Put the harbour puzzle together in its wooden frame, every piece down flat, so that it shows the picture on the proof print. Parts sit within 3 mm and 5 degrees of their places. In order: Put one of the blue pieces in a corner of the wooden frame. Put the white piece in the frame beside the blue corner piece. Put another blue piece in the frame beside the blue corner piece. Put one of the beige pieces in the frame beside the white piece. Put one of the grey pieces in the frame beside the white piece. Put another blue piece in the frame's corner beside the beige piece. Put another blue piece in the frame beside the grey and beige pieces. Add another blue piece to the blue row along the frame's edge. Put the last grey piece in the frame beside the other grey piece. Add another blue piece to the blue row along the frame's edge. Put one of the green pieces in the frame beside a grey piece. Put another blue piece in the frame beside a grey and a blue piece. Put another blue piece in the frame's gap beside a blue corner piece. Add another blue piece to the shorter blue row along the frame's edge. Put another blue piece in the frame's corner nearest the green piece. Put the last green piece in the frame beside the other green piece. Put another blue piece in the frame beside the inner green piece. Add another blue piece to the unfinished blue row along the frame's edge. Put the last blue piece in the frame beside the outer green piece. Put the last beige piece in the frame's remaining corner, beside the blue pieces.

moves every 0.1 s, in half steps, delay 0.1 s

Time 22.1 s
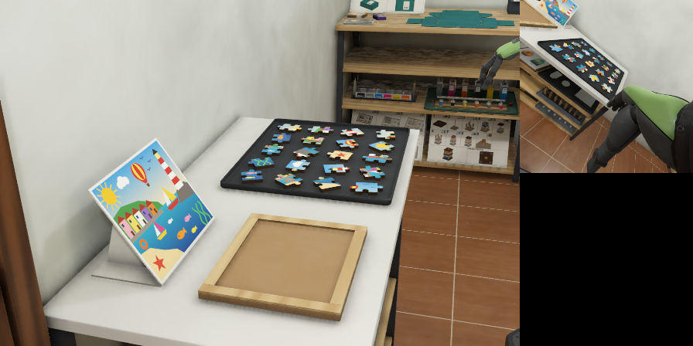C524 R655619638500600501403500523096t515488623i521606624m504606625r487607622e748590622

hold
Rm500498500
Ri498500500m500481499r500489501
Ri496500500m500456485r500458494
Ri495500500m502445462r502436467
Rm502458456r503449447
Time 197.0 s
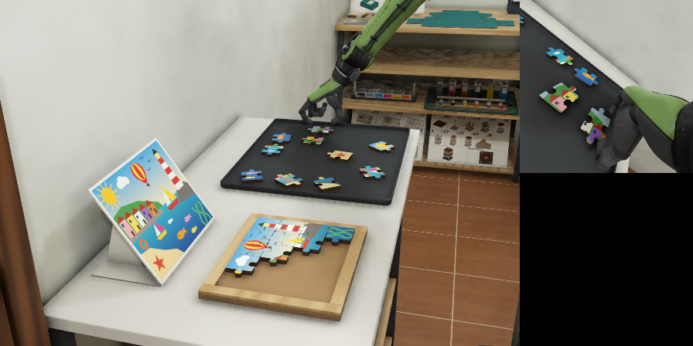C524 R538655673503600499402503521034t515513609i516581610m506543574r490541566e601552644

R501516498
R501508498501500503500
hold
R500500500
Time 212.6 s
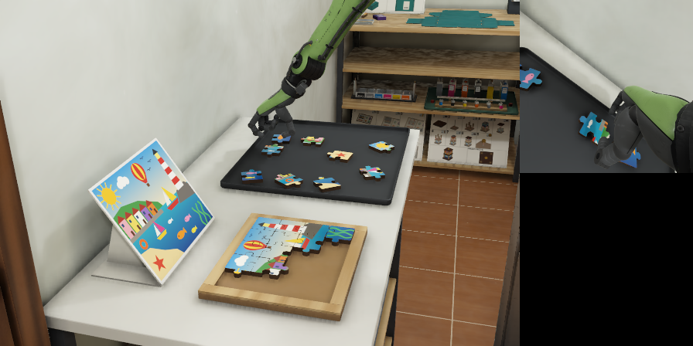C524 R503650636506600501404506527031t516515607i516578608m507544574r490541566e566544614

hold
hold
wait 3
R502516501500500504500t499498502i499502502
R504532500499500508500
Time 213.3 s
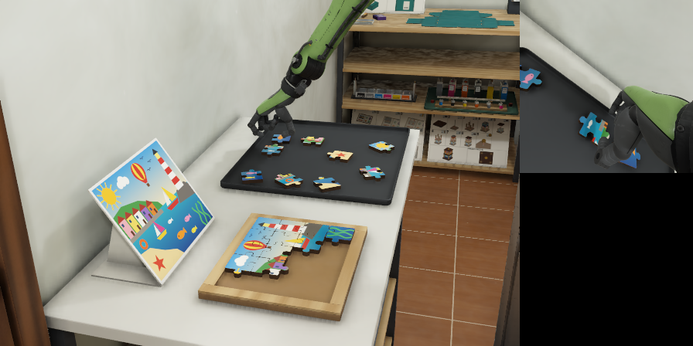C524 R502650637506600501404505527031t515515607i516578608m507544574r490541566e567545614

R504534500499500508500t500498502
R500526500500500506500
R501518498
R501510498
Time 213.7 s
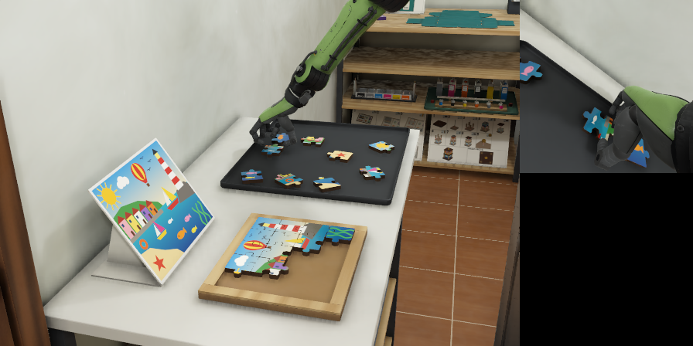C524 R503657637501600500404501527034t515513609i515580610m507544574r490541566e571554614

R500504500
R500502500500500500500
hold
hold
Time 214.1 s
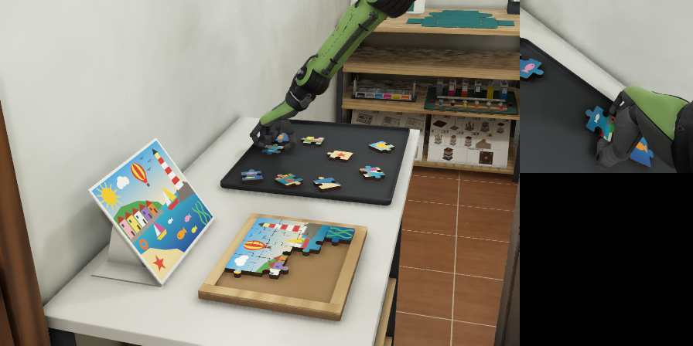C524 R503658636500600500404500527034t515513609i515580610m507544574r490541566e571555614

Rt501504497i501496498
Rt501505497i501495498
Rt501505497
Rt500504499i500497499
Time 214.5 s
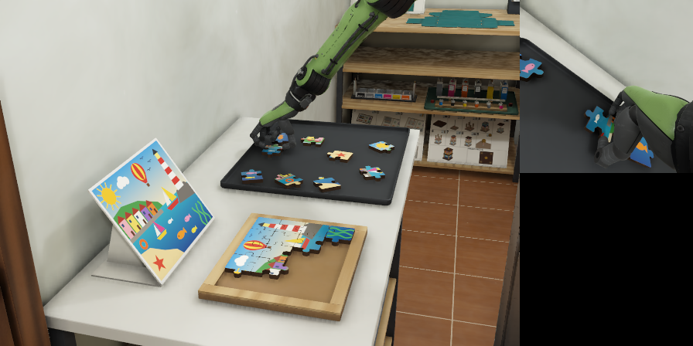C524 R503658636500600500404500527028t516517607i516576608m507544574r490541566e571555614

Rt500502499
Rt500504499i501495498m500500498r500500499
R500500500500500500500t500505499i501494498m500500497r500500497
Rm500500497
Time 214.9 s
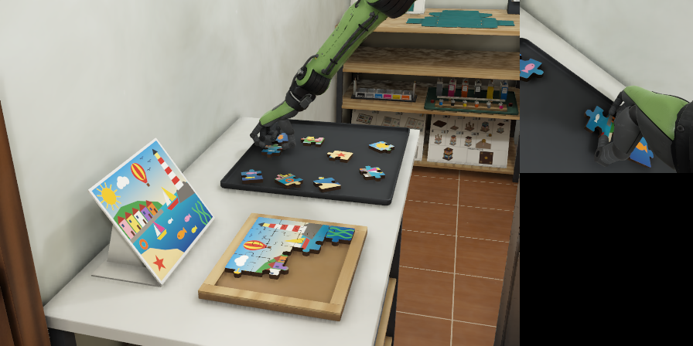C524 R503658636500600500404500527027t516518607i516576608m507544573r490541565e571555614

Rt500506499i501493498m500500497r500500497
Rt500507498i501492498m500500497r500500497
hold
R500498500t500508498i501491498m500500497r500500497
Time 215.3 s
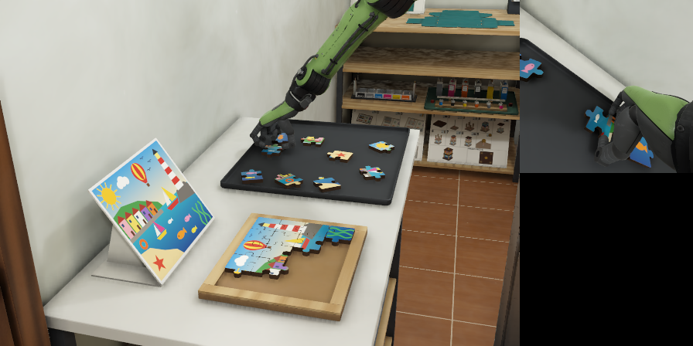C524 R503658636500600500404500527027t516518607i516576608m507544569r490541561e571555614

R500494500
R500486500501500498500i501491497m500500497r500501497
R500476500502500496500
R498470495500498494500m500500497r500501498
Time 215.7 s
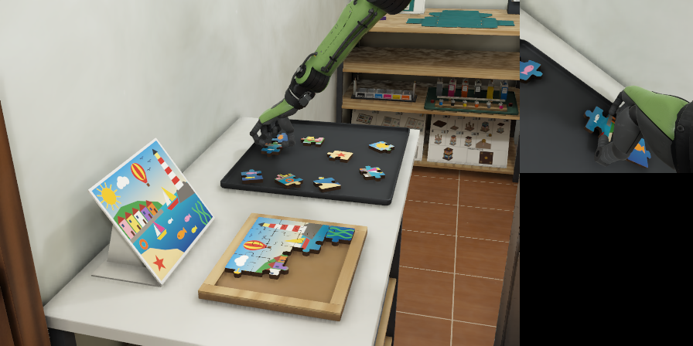C524 R503655637502600501404502527027t516518607i516576608m507544566r490542557e570551614

R485468479499488491500
R472468456497476490500m500501498r500501499
R467470433496466490500
R468476414494458489500
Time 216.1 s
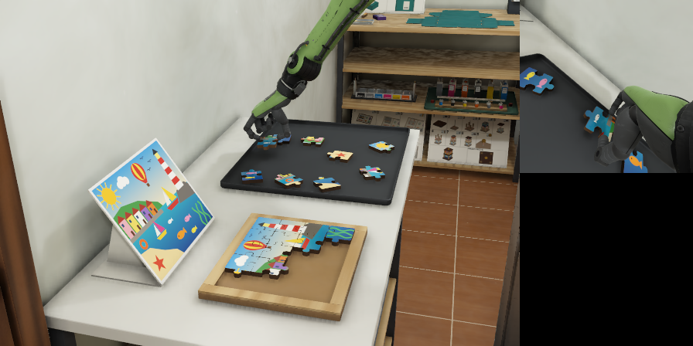C524 R498648628509600500401509511028t516518607i516576608m507544563r490543556e562543612

R474486399495454491500
R484494392495454496500
R493498385494452498500
R504498385494450498500
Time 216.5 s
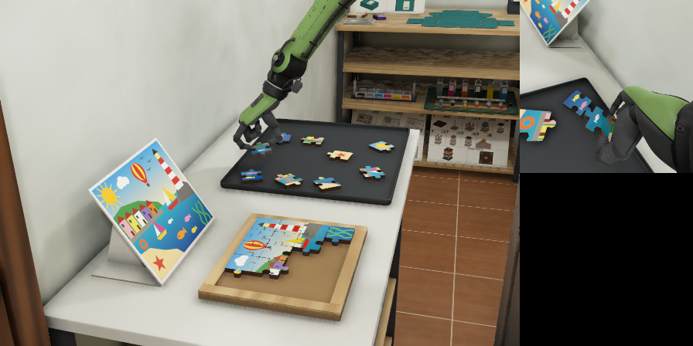C524 R494646604513599501404513475028t516518607i516576608m507545563r490543556e556540607

R514498387497450497500
R525498391495450496500
R534498401493456495500
R537498416493462497500
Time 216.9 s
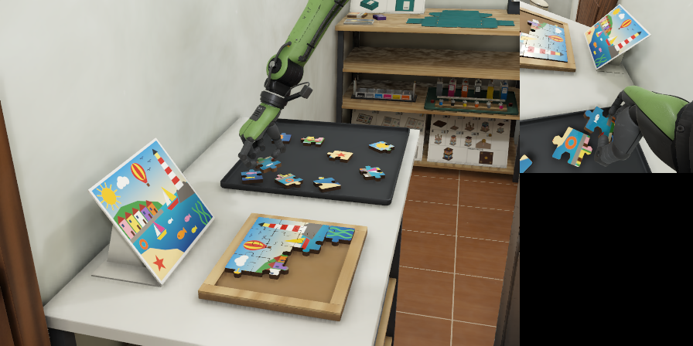C524 R499646581515599503420514442028t516518607i516576608m507545563r490543556e552537602

R536500437494470498500
R533500457494480498500
R522500479496490498500
hold
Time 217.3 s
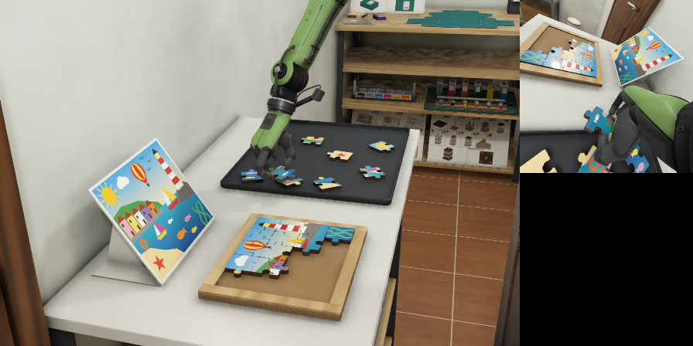C524 R505646570516599502431513429028t516518607i516576608m507545563r490543556e551536601

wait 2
R500500500
hold
B500500503
B500500514
